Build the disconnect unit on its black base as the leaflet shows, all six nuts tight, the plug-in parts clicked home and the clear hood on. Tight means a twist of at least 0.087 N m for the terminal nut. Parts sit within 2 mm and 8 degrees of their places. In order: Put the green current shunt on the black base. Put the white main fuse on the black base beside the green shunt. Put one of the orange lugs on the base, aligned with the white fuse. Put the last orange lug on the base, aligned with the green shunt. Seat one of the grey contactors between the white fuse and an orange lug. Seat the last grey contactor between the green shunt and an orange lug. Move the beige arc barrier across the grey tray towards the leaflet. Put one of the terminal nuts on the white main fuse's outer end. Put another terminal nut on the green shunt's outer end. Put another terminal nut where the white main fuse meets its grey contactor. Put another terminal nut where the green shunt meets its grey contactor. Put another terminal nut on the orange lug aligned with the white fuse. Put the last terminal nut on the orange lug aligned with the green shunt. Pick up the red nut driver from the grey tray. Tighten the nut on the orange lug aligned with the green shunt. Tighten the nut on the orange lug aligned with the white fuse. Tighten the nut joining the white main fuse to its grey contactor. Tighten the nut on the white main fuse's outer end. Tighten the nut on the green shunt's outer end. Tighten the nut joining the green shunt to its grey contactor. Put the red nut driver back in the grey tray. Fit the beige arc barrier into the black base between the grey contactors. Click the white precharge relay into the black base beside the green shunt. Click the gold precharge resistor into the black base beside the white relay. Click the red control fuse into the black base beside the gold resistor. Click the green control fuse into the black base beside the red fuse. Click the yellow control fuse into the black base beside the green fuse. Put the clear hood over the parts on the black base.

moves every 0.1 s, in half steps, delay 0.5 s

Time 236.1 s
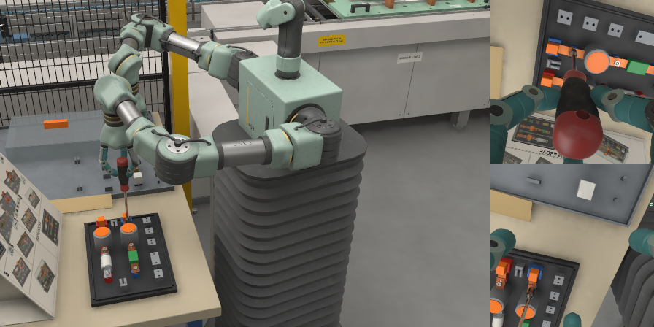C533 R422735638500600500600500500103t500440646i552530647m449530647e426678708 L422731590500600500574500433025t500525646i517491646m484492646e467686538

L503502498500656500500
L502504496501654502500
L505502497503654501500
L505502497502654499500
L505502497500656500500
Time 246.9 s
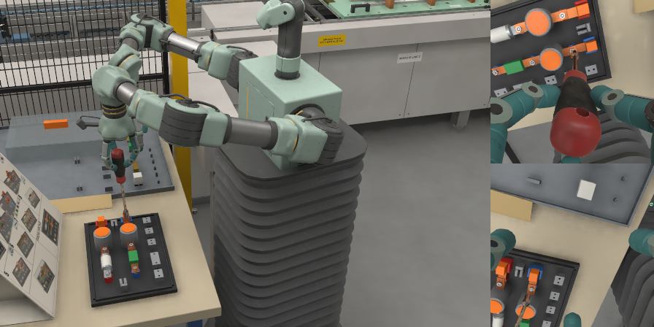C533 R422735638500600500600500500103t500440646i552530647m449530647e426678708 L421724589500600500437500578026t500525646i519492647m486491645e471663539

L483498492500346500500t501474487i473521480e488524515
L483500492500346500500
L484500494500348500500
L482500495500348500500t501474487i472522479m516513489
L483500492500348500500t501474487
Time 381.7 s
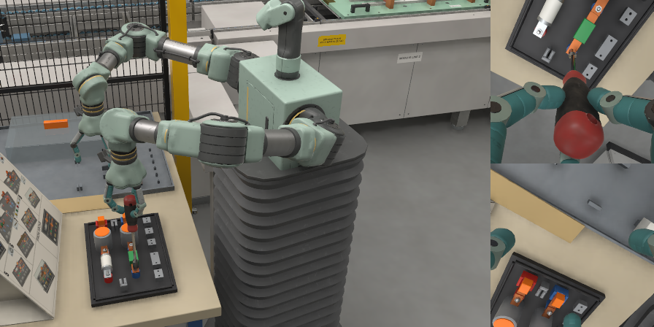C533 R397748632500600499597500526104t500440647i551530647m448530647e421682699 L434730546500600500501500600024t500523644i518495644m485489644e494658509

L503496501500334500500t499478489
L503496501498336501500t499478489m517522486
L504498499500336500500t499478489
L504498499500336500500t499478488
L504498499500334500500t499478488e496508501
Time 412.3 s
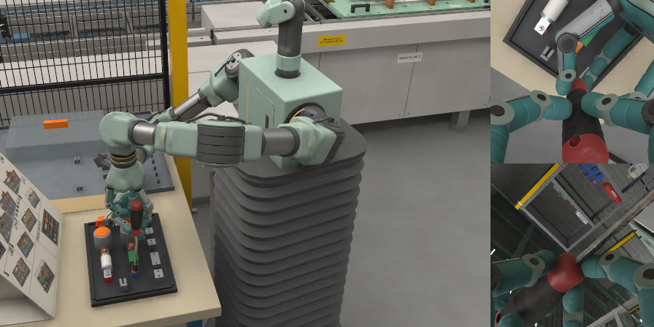C533 R439747547531504405590531530021t500477646i514508643m487509643e436750672 L434733546501600500511500599042t500525644i516492641m457493646e492658509

Ri481486487 Li502499500m503500500
hold
R501496502
R497496502499500496500m515484489
R492496503497500492500
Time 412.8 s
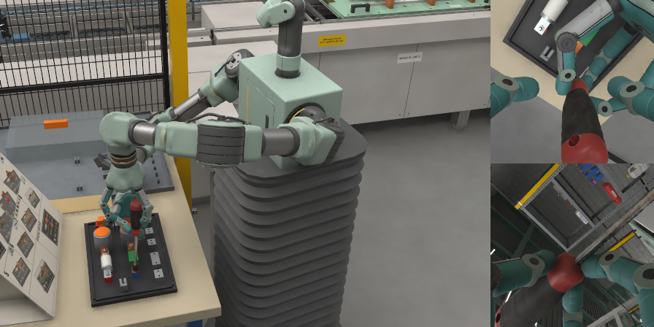C533 R439747547531504405590531530021t500477646i514508643m487508643e436750672 L434733546500600500511500599068t500541646i535480646m461479647e492658509

R491496504498500489500 Lt500501500
R491496504498500489500
R491496504498500489500t500523488i481485486
R492496503499500491500
hold
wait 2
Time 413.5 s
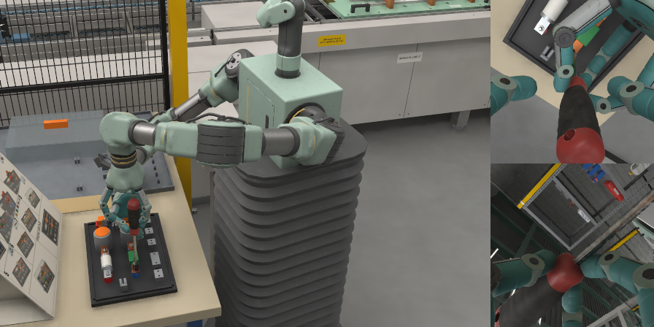C533 R437747547531502405591528530021t500476646i514508643m486508643e437751671 L434733546500600500511500599068t500542646i536479646m464479647e492658509

Rt500524488m514485490
hold
Lt500498500i498501500m502501500
L503496501t500489500i491505500m510505500
L503494501t500495500i496502500m504502500
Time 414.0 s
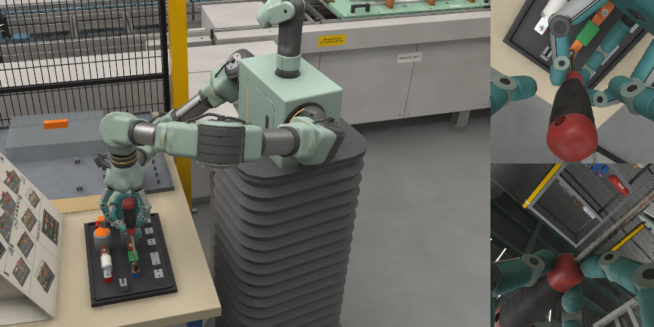C533 R435747547531500405592524530021t500477646i514508643m486508644e438752671 L434733546500600500511500599068t500542646i536479646m464479647e492658509

Lt500495500i496502500m504502500
Lt500495500i496502500m504503500
Ri482485486m513484490 Lt500495500
Lt500495500i496502500m504502500
Lt500495500i496502500m505502500
Lt500495500i496502500m505502500
Lt500495500i496502500m504503500
Lt500495500i496502500m504503500
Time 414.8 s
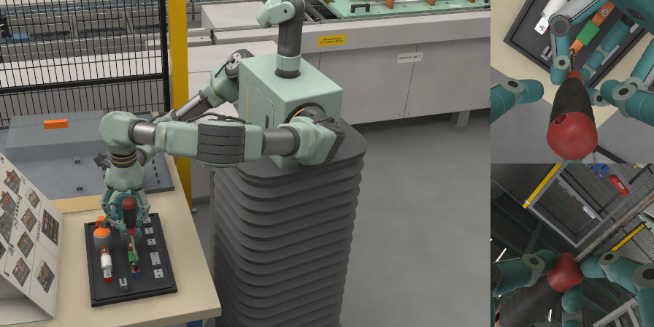C533 R436747547531500405592524530021t500477646i514508643m486508644e438752671 L434732546500600500511500599050t500532647i529483646m471483647e493657509

Lt500495500i496502500m504503500
Rm512484491 Lt500495500i496502500m505502500
Lt500501500i496502500m505502500
Lt500501500i496503500m502501500
Lt500492497i492505497m509505496
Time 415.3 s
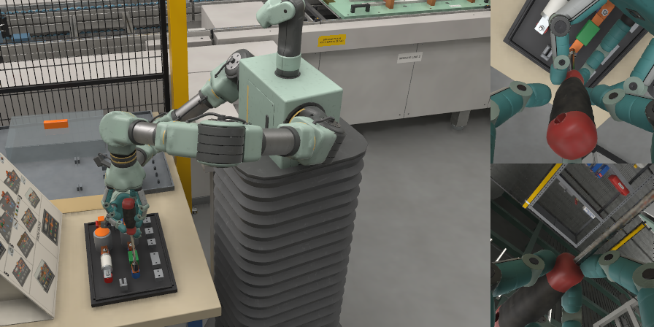C533 R435747547531500405592524530021t500476646i514507643m486508644e438752671 L434732546500600500511500599036t500525646i523486646m477487647e493657509

Lt500482493i482511490m519511489
Lt500475487i473516481m529516480
Ri483484487m512485491 Li472516481
hold
Li473515482
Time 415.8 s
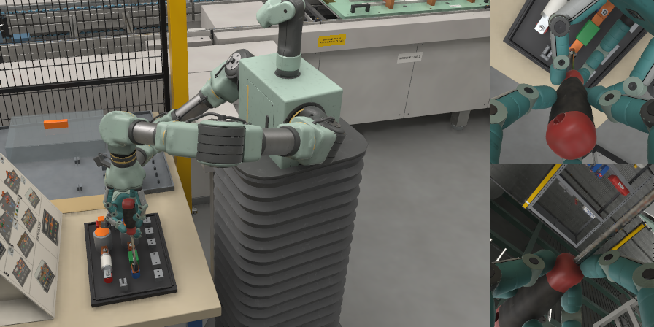C533 R436747547531500405592524530021t500476646i514507643m486507644e438752671 L434732546500600500511500599029t500523647i520489647m481490647e493657509

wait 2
Rt500515493i489490493m508492495
Rt500503499i498498499m501498499
Rt500499500i501500500m499500500
Rt500498500i502501500m498501500
Rt500497500i503502500m497501500
Rt500496500i506503501m493504501
Rt500496500i508505502m491505502
Rt500499500i507505502 Lm528514481
Ri505504502m495503501
Ri503502501m498502501
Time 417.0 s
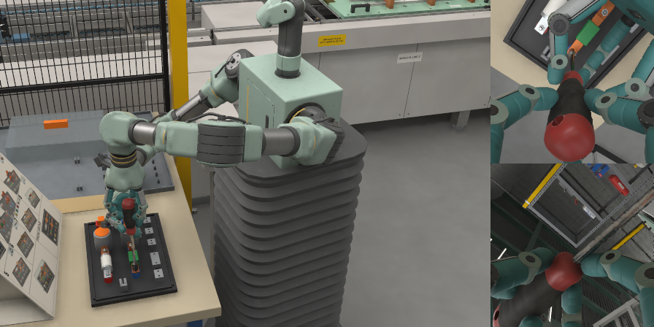C533 R436747547531500405592524530027t500472646i516508644m484509644e438752671 L434732546500600500511500599025t500519646i518489646m482490646e493657509

R499498510i502501501
R490498536
R480498567503500501500
R468496599513500501500 Lt500479489i472514482
R458496620527500504500t500493500i506504500m494503500
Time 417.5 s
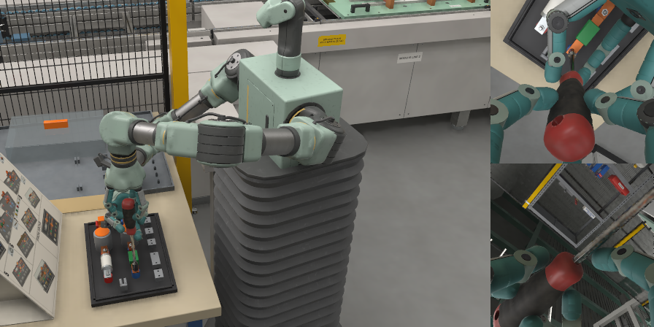C533 R435747547531500405592524530042t500470646i524514646m475514646e438752671 L434732546500600500511500599025t500519646i519489646m482490646e493657509

R449492633548500506500t500485500i514508500m487508500
R445490633566502509500t500478500i520512500m480511500 L503494501
R441490634580504511500t500476500i522512500m478513500 L503490501
R439490632585506512500t500484500i515509500 L504484499
R438492633588508513500 L504476499
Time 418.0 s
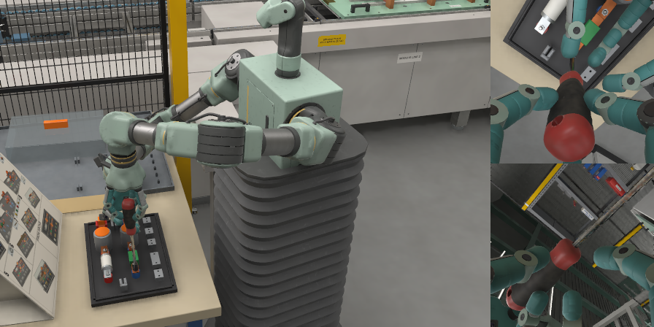C533 R432747557531503405592523531043t500470647i526515647m474515647e437751678 L434732546500600500511500599025t500519646i518489646m482490646e493657509

R438492631588510516500 L504472499
R438492631588510516500 L504468499
R439492628589512517500 L503472501m529514482
R439492628587514519500
R441492624587514521500
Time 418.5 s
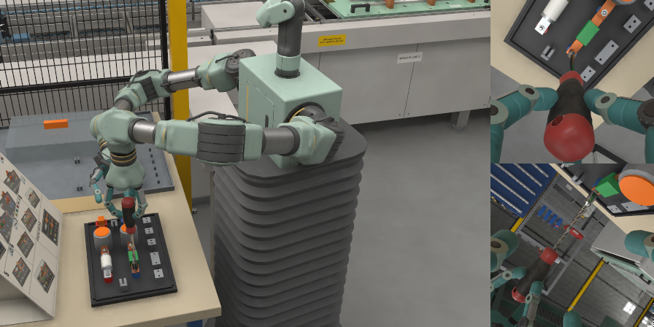C533 R419747586527551418592512538102t500441647i551529647m449530647e425716702 L434731546500600500511500599025t500519646i518489646m482490646e493657509

R443494620584514521500
R450494608577512521500
R458496588563510518500
R473496564548506514500
R486496536
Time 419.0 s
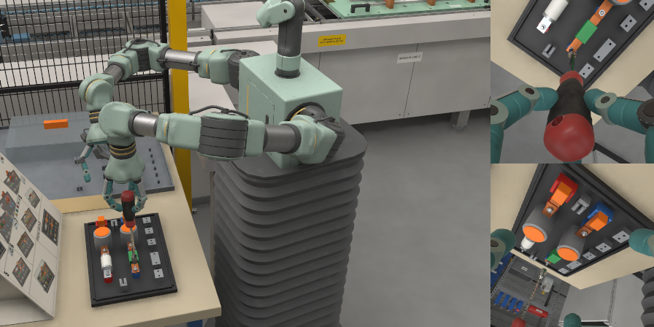C533 R406748613513590459594502533104t500440647i552530647m448530647e422693704 L434727546500600500511500599025t500519646i518489646m482490646e494654510

hold
R501498504506500501500 Li471513482m529513482
hold
hold
hold
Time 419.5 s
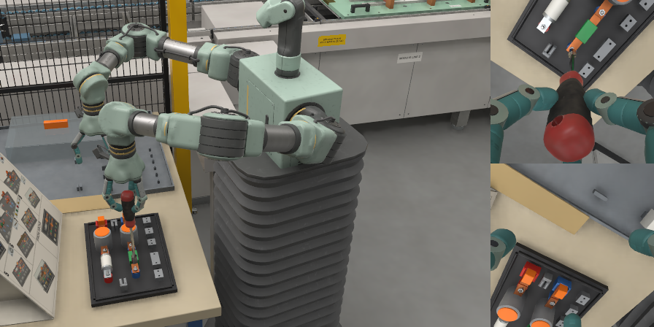C533 R397748632500600498597500526104t500440647i552530647m448530647e421682699 L434727546500600500511500599025t500519646i518489646m482490646e494654510

hold
R503498498
R505498497 L505498497
hold
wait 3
L502478503500480500500i472513482m530513481
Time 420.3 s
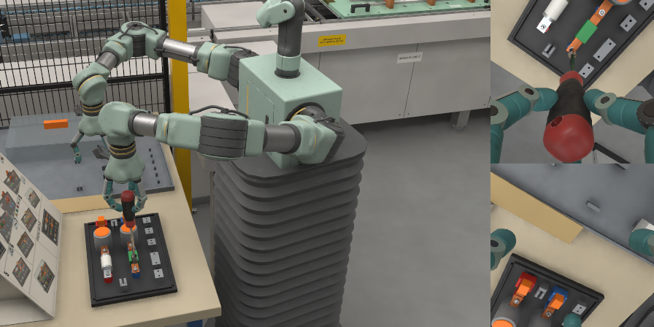C533 R397748632500600500597500526104t500440647i552530647m448530647e421681699 L434727546500600500511500599025t500519646i518488646m482489646e494654510

L500460507500456500500
L498456516500414500500
L497468521500382500500
L496482527500356500500
L495492528498346501500i470513481
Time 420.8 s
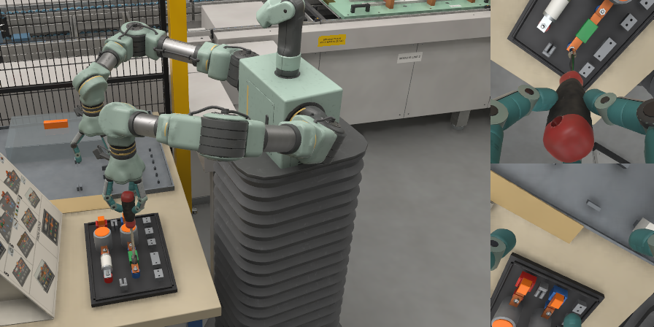C533 R397748632500600500596500526104t500440647i552530647m448530647e421681698 L434727546501600500510500599025t500519646i518488646m482489646e494654510

L495496528498342501500
L496498527498340501500
L496498527500340500500i471513482m529513482
L496498527501340502500
L495500528501340502500
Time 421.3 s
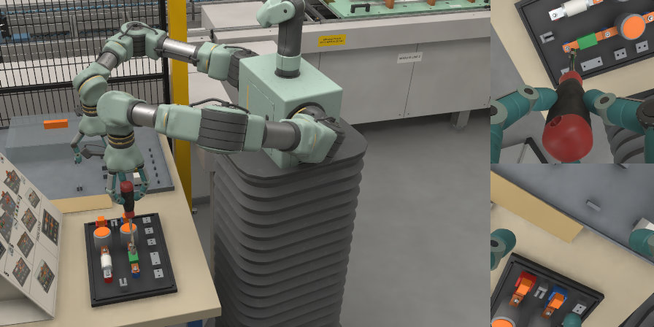C533 R397748632500600500596500526104t500440647i552530647m448530647e421681698 L433721550501600500439500580025t500518645i519488646m483489646e493652513

L495500528498340501500
L495502528500340500500e480502523
L496502527500340500500
L496504527500340500500
L496504527500342500500
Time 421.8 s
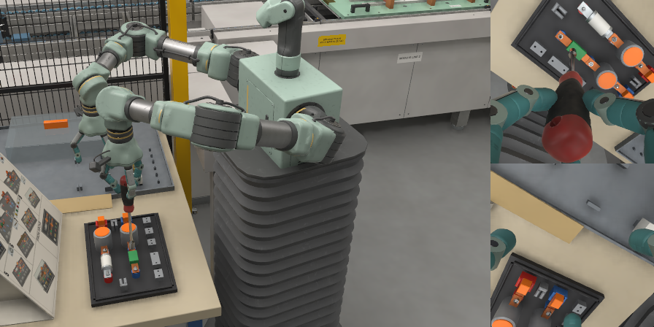C533 R397748632500600500596500526104t500440647i552530647m448530647e421681698 L432721555500600500401500484025t500518645i519488646m483489646e490652516

L496506527500342500500
L496506527500340500500
L495508528500340500500
L495512528500344500500
L496524522500366500500
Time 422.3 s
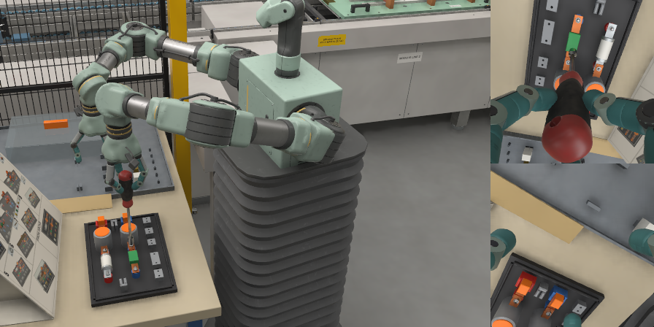C533 R397748632500600500597500526104t500440647i552530647m448530647e421681698 L430722561500600500467500405025t500518645i519488646m483489646e486652520

L500534517500396500500t500481490m530512481
L501530509501436502500
hold
hold
hold
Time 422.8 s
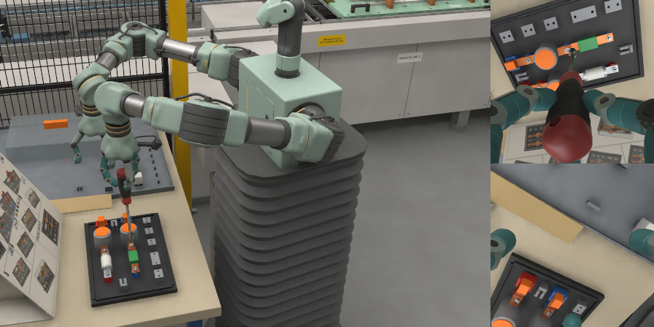C533 R397748632500600500596500526104t500440647i552530647m448530647e421681698 L428725566501600500566500425025t500518645i519488646m483489646e483655523

hold
L504498499500500500500
L503502501
L503512501
L503516501500524500500
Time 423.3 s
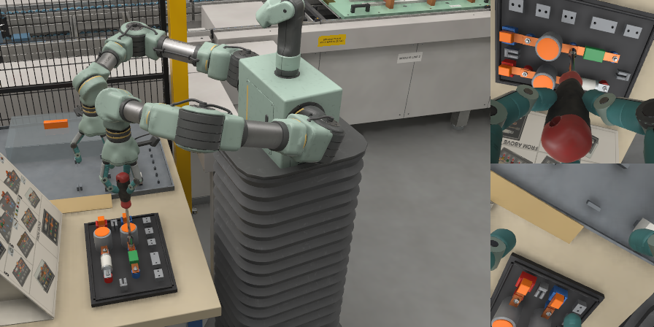C533 R397748632500600500596500526104t500440647i552530647m448530647e421681698 L428729568500600500584500446025t500518645i519488646m483488646e482658523

L504512499498570501500
L504504499498614501500t500482491
L506504498500642500500i470512481m529513482
L503504498499652498500
L503504498499656498500
L503500498500656500500
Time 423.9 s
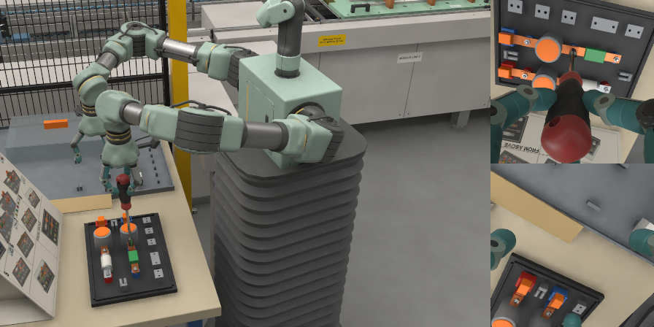C533 R397748632500600500597500526104t500440647i552530647m448530647e421681698 L428731568500600500578500438025t500518645i519488646m483488646e481658523

L506496498500656500500
L507496500501656502500
L507496500501656502500
L506496501500656500500
L504496499498656501500
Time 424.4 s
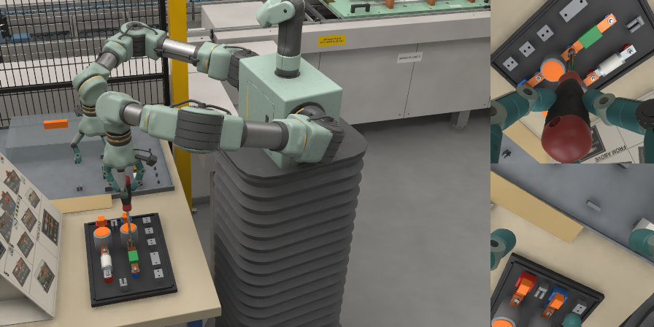C533 R397748632500600500596500526104t500440647i552530647m448530647e421681698 L428732568500600500491500400025t500518645i519487646m483488646e481658523

L504496499498656501500
L504496499500656500500
L504496499500656500500
L504496499500656500500t500483491m530512481
L503496498501656502500
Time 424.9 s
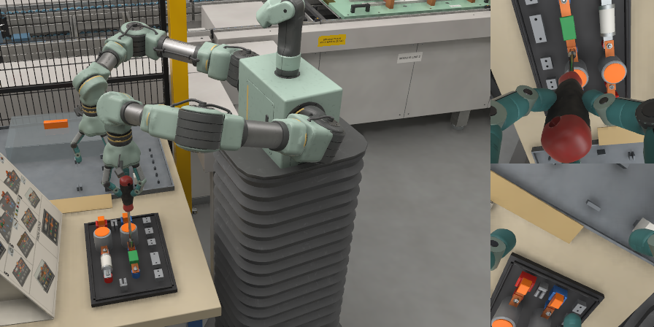C533 R397748632500600500596500526104t500440647i552530647m448530647e421681698 L428732568500600500409500459025t500518645i519487646m483488646e481657523

L504496499500656500500
L503496498500656500500
L504496499500656500500
L503496501500656500500
L503496501500656500500
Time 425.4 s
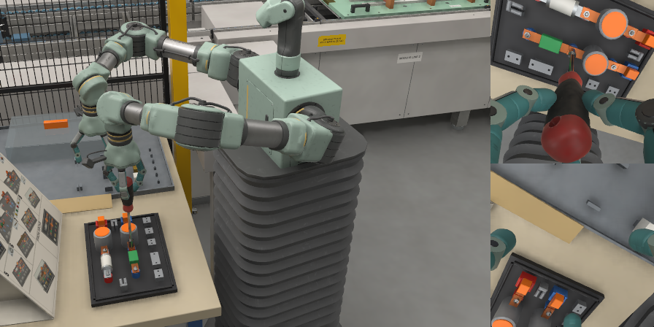C533 R397748632500600500596500526104t500440647i552530647m448530647e421681698 L429732568500600500419500559025t500518645i519487646m483488646e481657523

L504496499500656500500
L503496498500656500500
L503496498500656500500
L503496498502656499500
L504494499502624499500
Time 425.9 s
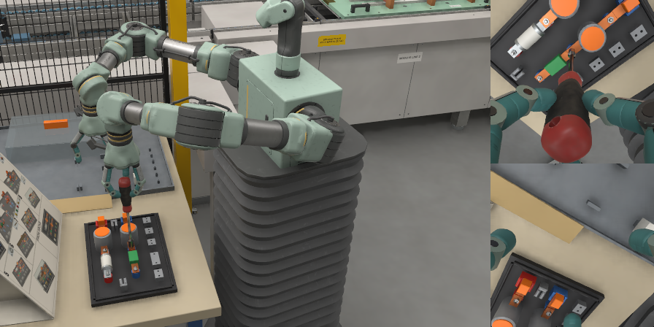C533 R397748632500600500596500526104t500440647i552530647m448530647e421681698 L429732568500600500512500599025t500518645i519487646m483488646e481656524

L504488499500566500500
L504486499500490500500t500484492i469512481m531511481
L503486501500418500500
L504492499500370500500
L503496501500346500500
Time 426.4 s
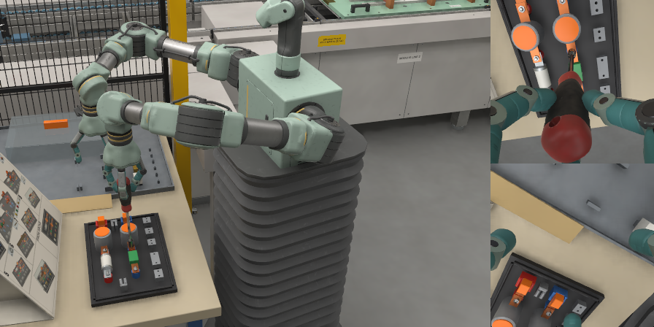C533 R397748632500600500596500526104t500440647i552530647m448530647e421681698 L428731568500600500591500541025t500518645i519487646m483488646e482656524

L504498499500338500500
L504498499501336502500e497502502
L504498499501336502500
L504496499501336502500
L503496498500336500500
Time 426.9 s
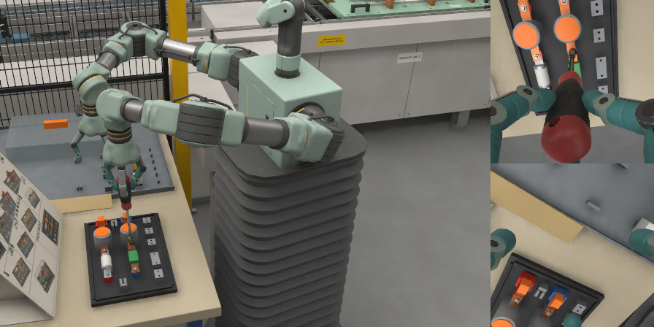C533 R397748632500600500596500526104t500440647i552530647m448530647e421681698 L429730568500600500566500575025t500518645i519487646m483488646e482656524

L503496498500336500500
L503498498500336500500
L504498499500336500500
L504498499500334500500
L504496499500334500500
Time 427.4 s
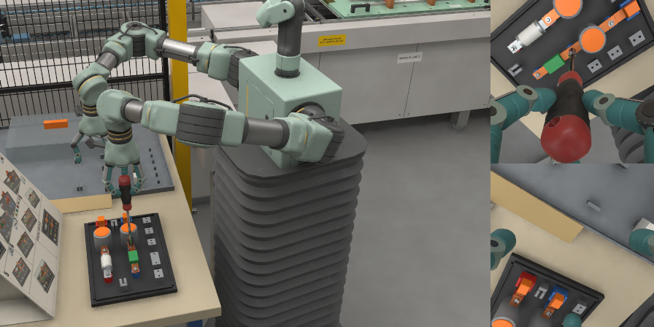C533 R397748632500600500596500526104t500440647i552530647m448530647e421681698 L429730568500600500462500593025t500518645i519487646m483488646e482655524

L504496499500334500500
L504496499500336500500
L502498499500336500500
L502498499500334500500t500485493e494502506
L502498499500334500500
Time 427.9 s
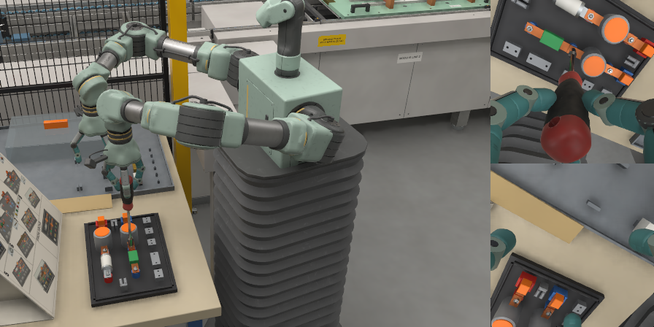C533 R397748632500600500596500526104t500440647i552530647m448530647e421681698 L429730568500600500400500507025t500518645i519487646m483488646e482656523

L504496499500334500500
L504496499500336500500
L504496499500336500500
L504498499500336500500
L503498498500334500500
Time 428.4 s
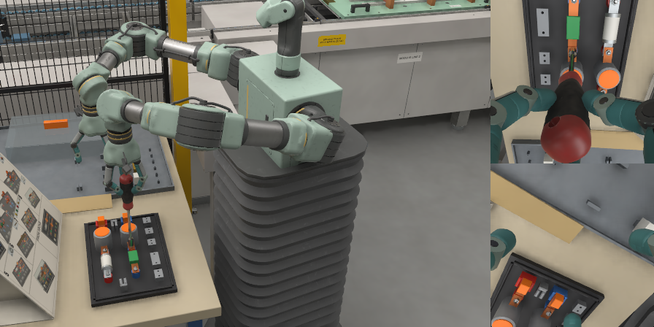C533 R397748632500600500596500526104t500440647i552530647m448530647e421681698 L428730568500600500450500413025t500518645i519487646m483488646e482656523

L503498498500360500500
L503496498500408500500
L504496499
hold
hold
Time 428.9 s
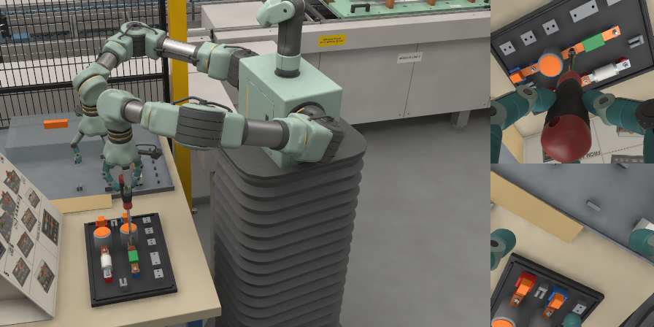C533 R397748632500600500596500526104t500440647i552530647m448530647e421681698 L429730568500600500556500417025t500518645i519487646m483488646e482657523

hold
L500498500
L497500499
L497504499
L501506497500508500500
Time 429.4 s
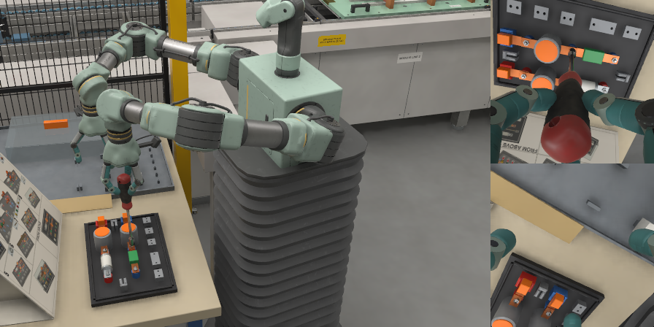C533 R397748632500600500596500526104t500440647i552530647m448530647e421681698 L429730568500600500584500446025t500518645i519487646m483488646e482657523

L503504498500546500500
L503502498500592500500t501486493i469512480m531510481
L504498499501630502500
L504498499501648502500
L504496499500654500500
L504496499500656500500
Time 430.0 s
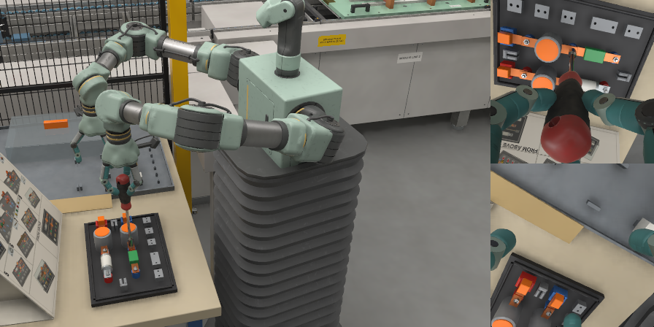C533 R397748632500600500596500526104t500440647i552530647m448530647e421681698 L428731568500600500583499444025t500518645i519487646m483488646e481658523

L504496499500656500500
L504498499500656500500
L506498498500656500500
L506496498500656500500
L506496498500656500500
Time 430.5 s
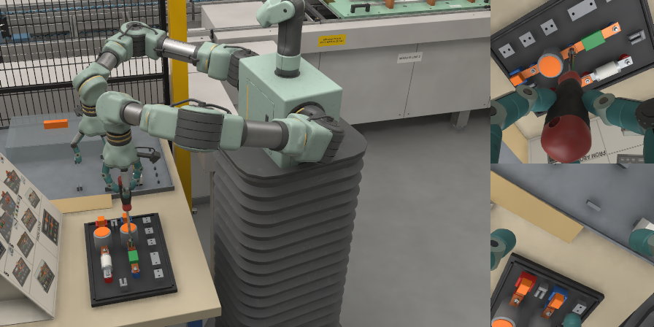C533 R397748632500600500596500526104t500440647i552530647m448530647e421681698 L428731568500600500511500401025t500518645i519487646m483488646e481657523

L504496499500656500500
L504496499501656502500
L504496499501656502500
L504496499501658502500
L504496499500658500500t501487494m532509481
